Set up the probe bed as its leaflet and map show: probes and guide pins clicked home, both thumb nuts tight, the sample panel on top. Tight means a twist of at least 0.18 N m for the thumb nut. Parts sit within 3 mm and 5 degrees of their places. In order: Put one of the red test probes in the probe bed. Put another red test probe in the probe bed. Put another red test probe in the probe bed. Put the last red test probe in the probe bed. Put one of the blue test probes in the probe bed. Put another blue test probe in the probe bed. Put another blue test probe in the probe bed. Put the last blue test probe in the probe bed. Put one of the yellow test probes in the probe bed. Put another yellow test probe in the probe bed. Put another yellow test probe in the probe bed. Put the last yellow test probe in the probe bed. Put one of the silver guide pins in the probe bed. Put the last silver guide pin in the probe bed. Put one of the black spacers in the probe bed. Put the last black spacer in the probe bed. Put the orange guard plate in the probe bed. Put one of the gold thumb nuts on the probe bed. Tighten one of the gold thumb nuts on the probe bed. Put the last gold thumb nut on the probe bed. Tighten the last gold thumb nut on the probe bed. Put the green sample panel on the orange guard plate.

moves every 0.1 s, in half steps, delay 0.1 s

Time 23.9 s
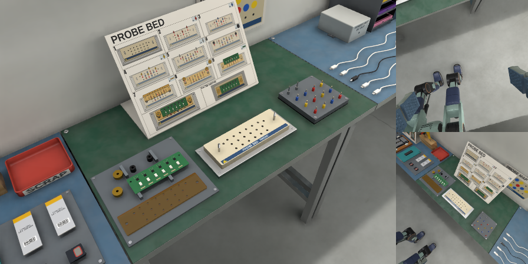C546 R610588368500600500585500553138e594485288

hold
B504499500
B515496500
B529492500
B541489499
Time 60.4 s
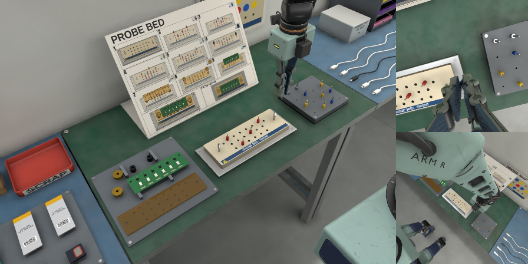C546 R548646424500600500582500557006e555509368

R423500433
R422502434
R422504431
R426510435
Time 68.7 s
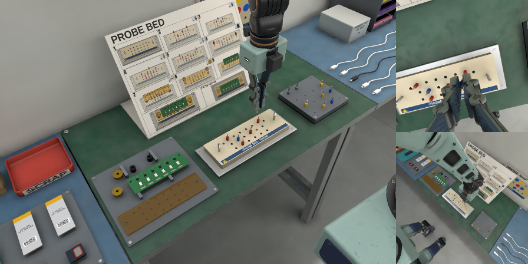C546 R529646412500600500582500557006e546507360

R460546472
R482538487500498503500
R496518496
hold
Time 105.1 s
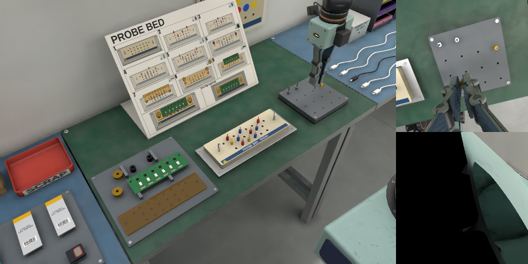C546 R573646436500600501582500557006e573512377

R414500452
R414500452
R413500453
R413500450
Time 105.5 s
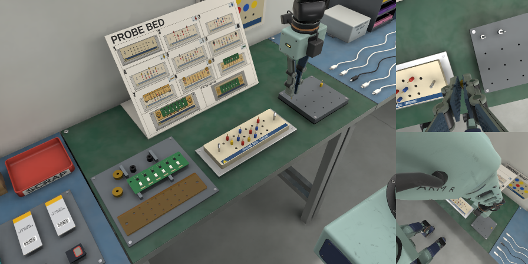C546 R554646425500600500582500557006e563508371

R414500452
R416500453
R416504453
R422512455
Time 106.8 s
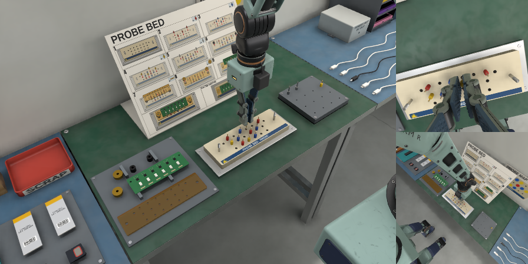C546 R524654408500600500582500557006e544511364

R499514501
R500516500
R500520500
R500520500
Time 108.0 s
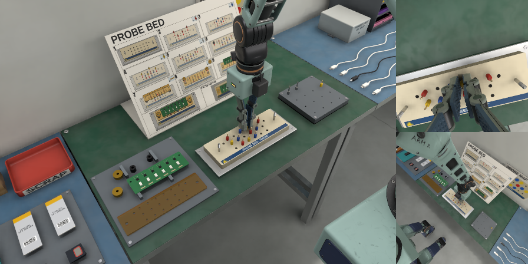C546 R524659408500600500582500558010e542514366

R500482500
R504466501
R523458516e519476485
R545460533e530480497
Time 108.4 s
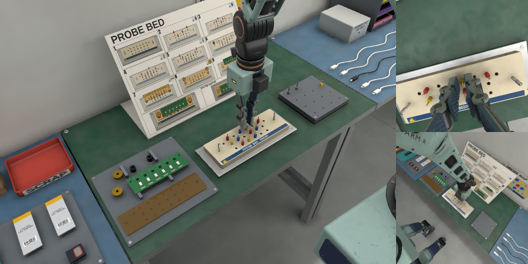C546 R524655408500600500582500558012e544512364

R566476549
R581492560500500500508
R587500565
R588500564
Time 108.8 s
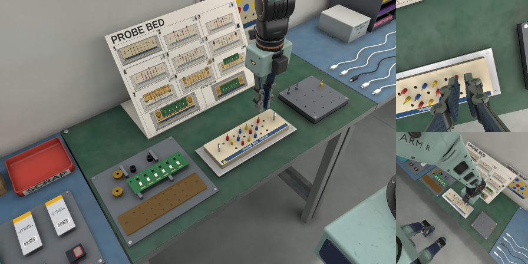C546 R537650418500600500582500557013e552510367

R586502563
R585500564
R588500564
R586500563
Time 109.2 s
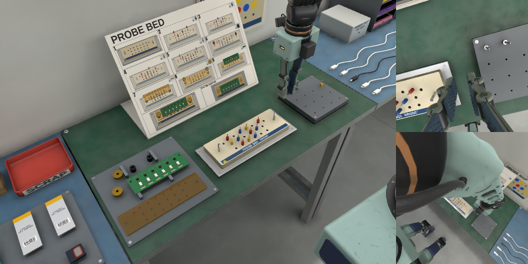C546 R557650433500600500582500557020e563513376

R588500564
R584502563
R581506560
R572512552
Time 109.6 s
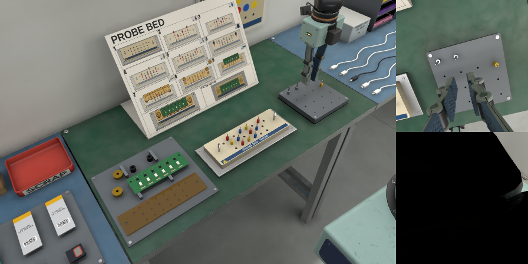C546 R576650447500600500582500558020e574520383

R550524537
R525532520
R507522507
R503508503
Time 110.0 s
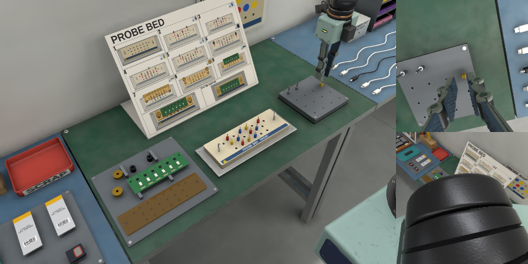C546 R587655455500600500582501558020e580528389

hold
hold
R500514500
R500526500
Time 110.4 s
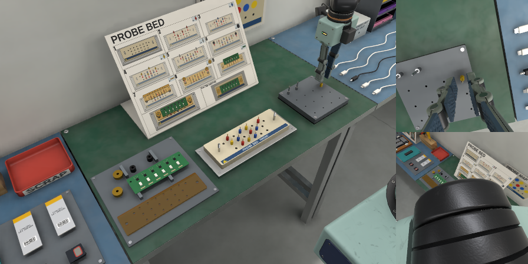C546 R587656456500600500582500557020e580528390

R500528500
R500522500
R499514499
hold
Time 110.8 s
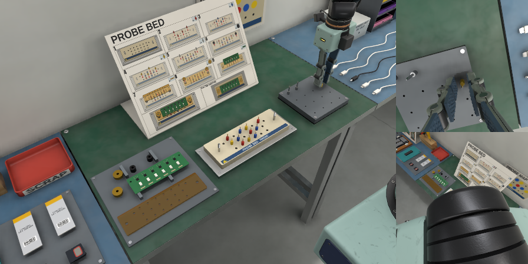C546 R587661456500600500582500557020e581532391

hold
R500500500500502500480
hold
hold
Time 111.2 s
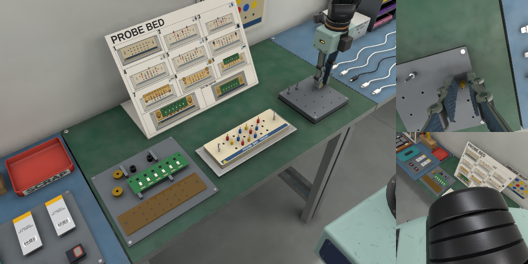C546 R587662456500600500582500557017e580532392

hold
hold
hold
R500496500
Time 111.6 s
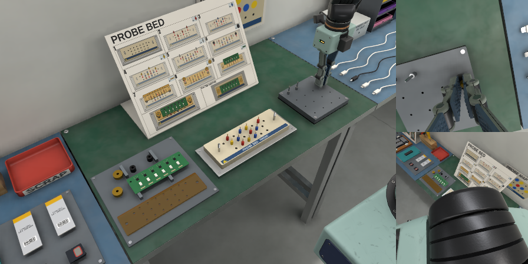C546 R587662456500600500582500557006e580532392

R500480500
R499460499
R491436492
R478424480e479446464
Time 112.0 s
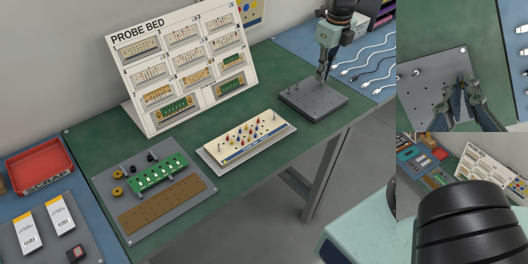C546 R587656455500600501582500557006e580529390

R450442457
R425474437
R416494429
R417500427
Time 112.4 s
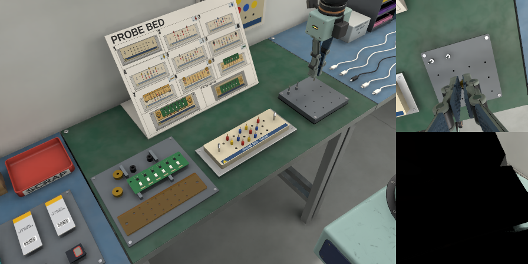C546 R575646445500600501582499557006e574517381

R417500427
R416500429
R415500427
R416502429
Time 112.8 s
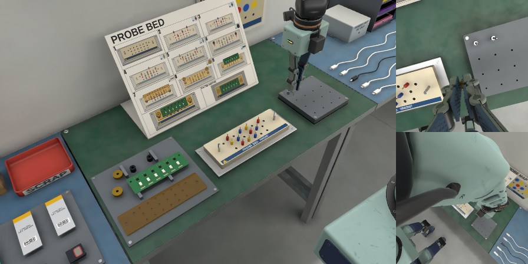C546 R557646429500600501582499557006e564510372

R416502429
R420508430
R440528448
R462546468499498501500
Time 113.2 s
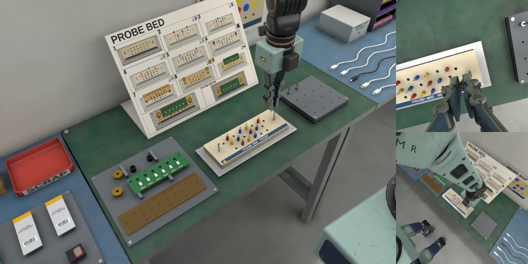C546 R539647413500600501582499557006e555506364

R484538485
R494520495
hold
hold
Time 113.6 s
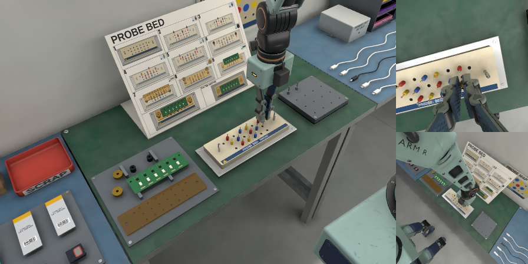C546 R535654410500600500582500557006e551509366

R501500501
hold
hold
R500504500
R499508501
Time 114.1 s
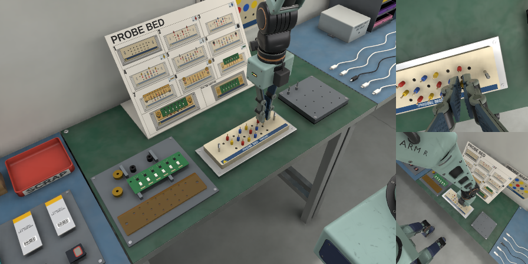C546 R536654410500600500582500557006e551510366

R499514501
R500516500
R500518500
R500520500
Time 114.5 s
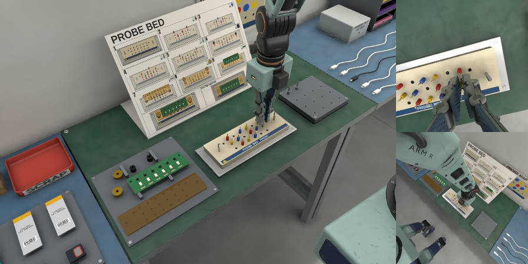C546 R535657410500600500582500557006e550511368

R500520500
R500516500
R500512500
hold
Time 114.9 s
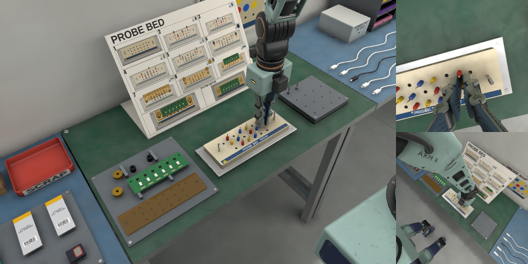C546 R535659410500600500582500557006e550513369

hold
R500504500
R500500500500500500514
R500500500500500500505
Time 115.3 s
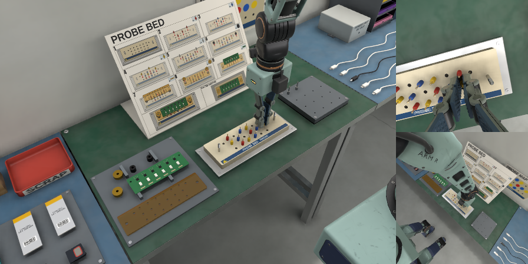C546 R535659410500600500582500557006e550513369

hold
hold
R500496500
R500482500
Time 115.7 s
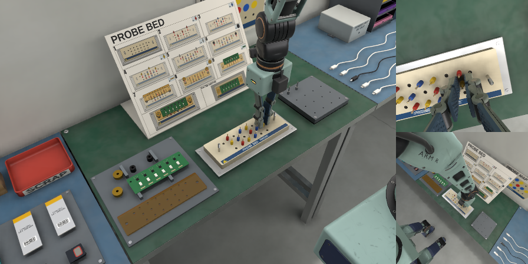C546 R535659410500600500582500557012e550513369

R503466503
R517458520
R530458547500500500508
R546474569
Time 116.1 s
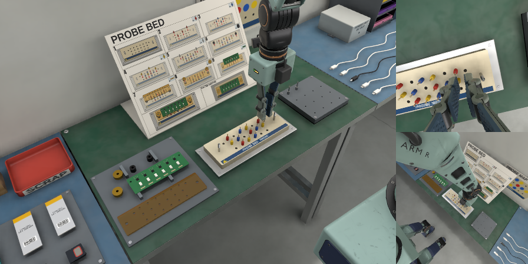C546 R538652414500600500582500557012e552509367

R555492582
R561502588
R559502586e523534543
R556502584e520534540
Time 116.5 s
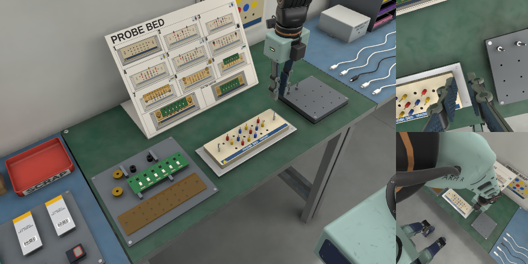C546 R550650432500600499582501557020e559513374

R550504576e524536539
R539514558e520534532
R524520536e511528524
R509514517e505514513
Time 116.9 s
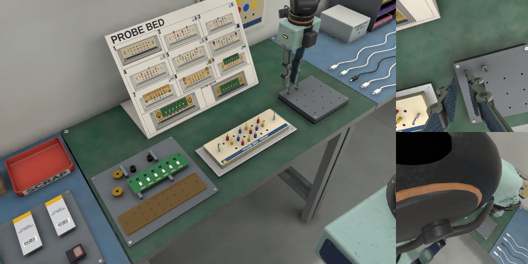C546 R559652446499600499582501557020e564521382

Re501502501
R500500500
hold
R500504500
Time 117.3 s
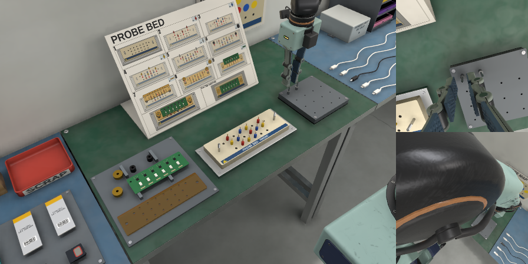C546 R560653448500600500582500557020e565523384

R500524500
R500544497500502500500
R499542499
R500526500
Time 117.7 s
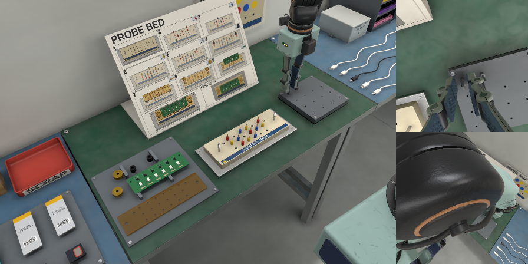C546 R560660447500600500582500557020e564526386

R500512500
R500504500500500500480
hold
hold
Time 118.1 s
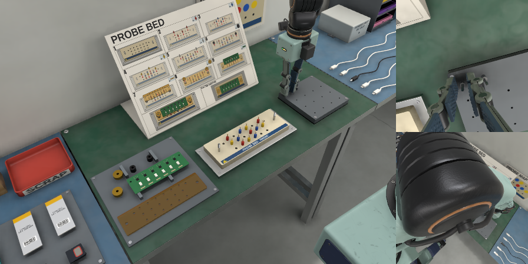C546 R560662447500600500582500557014e564528387

hold
hold
hold
R500498500
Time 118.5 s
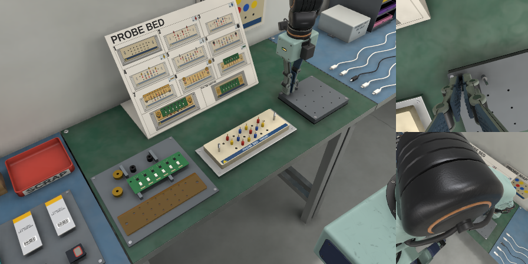C546 R560662447500600500582500557006e564528387

R500482500
R500462500
R499448499500502500500
R494444492500506500500
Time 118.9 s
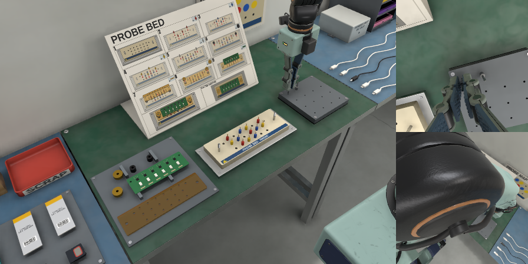C546 R560656448500600500583500556006e564525386

R483448477500522500500
R474460460499538499500
R464476448499550499500
R459492444500558500500
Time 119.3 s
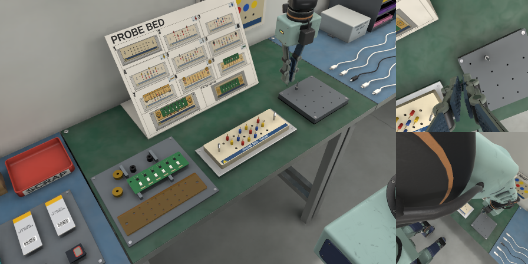C546 R556646441500600501592500538006e562517378

R458500442500562500500
R458500442499562499500
R458500442499562499500
R459502441500560500500
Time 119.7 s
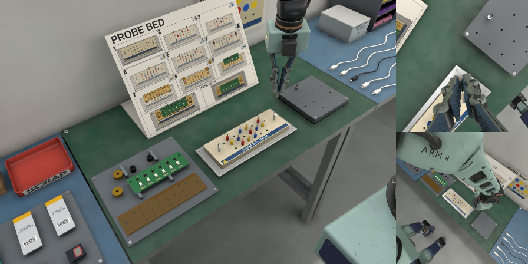C546 R547646428500600500600500492006e552512370

R461510445500560500500
R465518452499558501500
R477532468497544500500
R489538482500530500500
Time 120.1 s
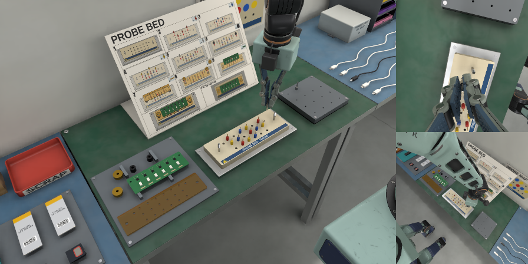C546 R539649417500600500587500450006e544510362

R495528493500514500500
R499516499
hold
hold
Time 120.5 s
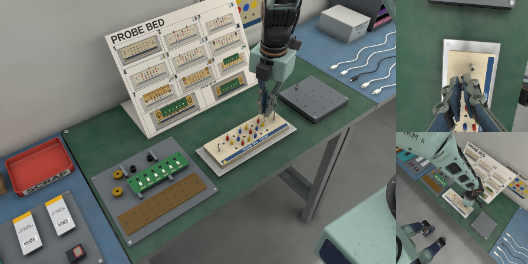C546 R538654416500600500582500442006e541513364

hold
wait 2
R500504500
R500508500
R500514500
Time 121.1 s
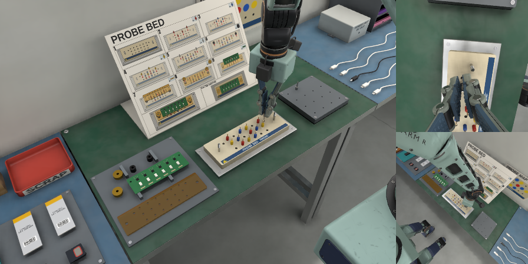C546 R538655416500600500582500443006e541514364

R500516500
hold
R500502500
hold
hold
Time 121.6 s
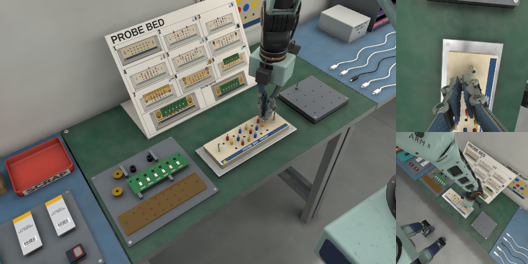C546 R538657416500600500582500443006e540515366

R500510500
R500518500
R500520500
R500518500
hold
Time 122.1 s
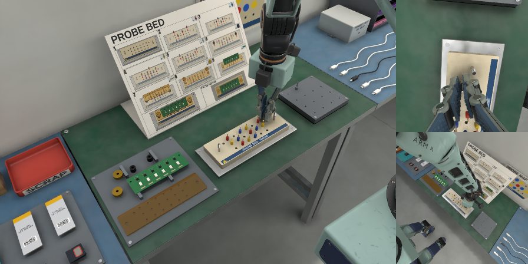C546 R538659416500600500582500443006e540516367

hold
R500504500
R500500500500500500515
R500500500500500500505
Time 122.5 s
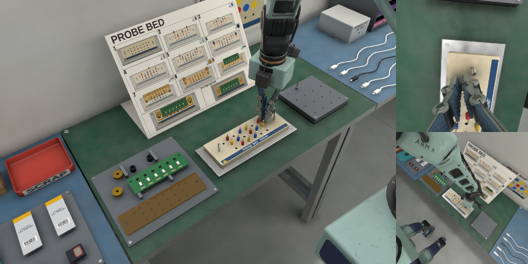C546 R538659416500600500582500443006e540517367

hold
hold
R500496500
R500482500
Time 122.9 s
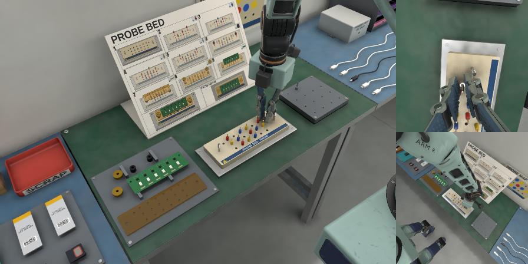C546 R538660416500600500582500443011e540517367

R501466501
R508460510
R517464520500498500500
R528478534500490500500
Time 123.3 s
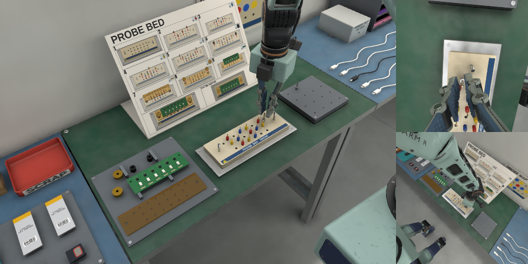C546 R539653417500600500582500443011e542513364

R540488548500478500508
R542496552500462500500
R542500555500450500500
R543500553500446500500
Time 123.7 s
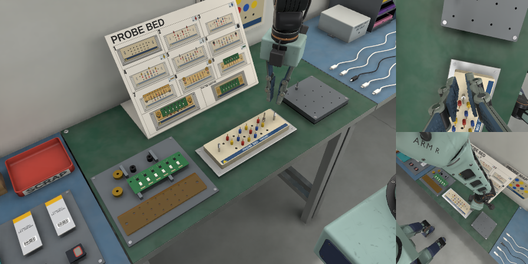C546 R546650426500600500591500457019e548513369

R543500553500446500500
R543500553500446500500
R543502553500446500500
R543502550500446500500
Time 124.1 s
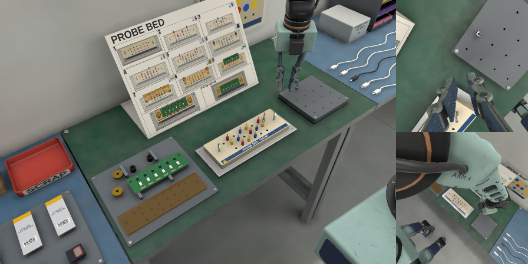C546 R556650438500600499600500498019e557517377

R542500549501444501500e535520527
R534504542501446501500e532520524
R527508536501450499500
R520514526501462499500
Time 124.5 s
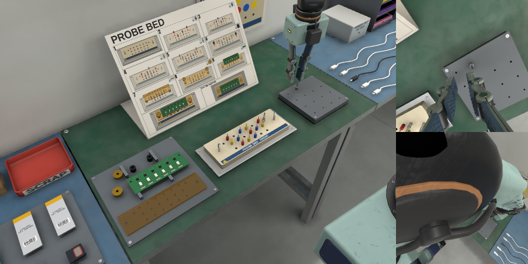C546 R564650449500600499592501539019e565522383

R512516514501476501500
R506512505
R503504503
R499500501500500500500
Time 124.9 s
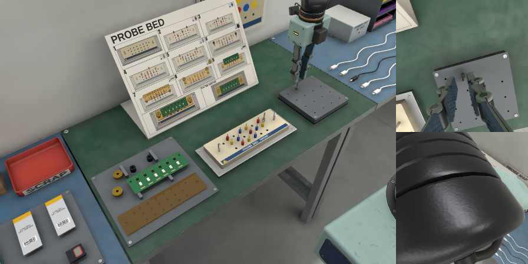C546 R567653452500600500582500557019e569525386

hold
hold
R500524500
R500544500
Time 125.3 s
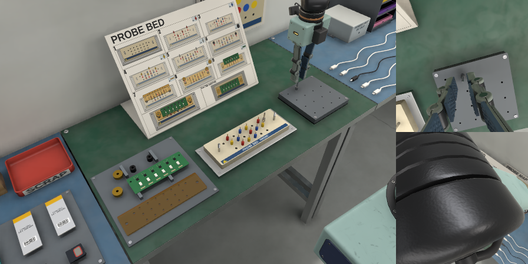C546 R567653453500600500582500557019e569525387

R500544500
R501526501
R500512500
R500504500500500500480
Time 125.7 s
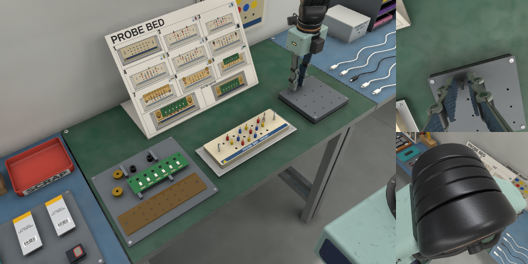C546 R567661453500600500582500557019e569530390

hold
hold
hold
hold
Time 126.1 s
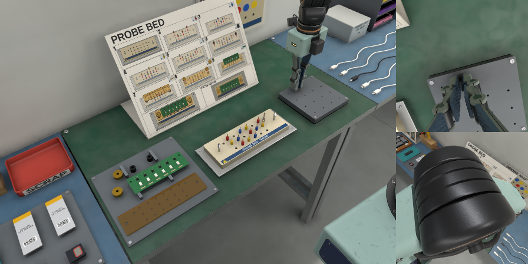C546 R567662453500600500582500557007e569531390

hold
R500498500
R500480500
R499460499
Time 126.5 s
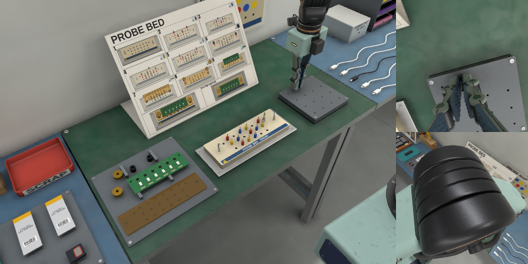C546 R568661453500600500582500557006e569531390

R491438492500498500500
R481428482
R460446461499490499500
R439474442499480499500
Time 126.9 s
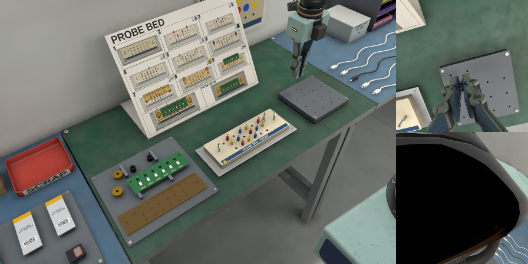C546 R565648450500600501581500558006e569522384

R428492434500468500500
R427498431500458500500
R426500430497452500500
R427500431497452500500
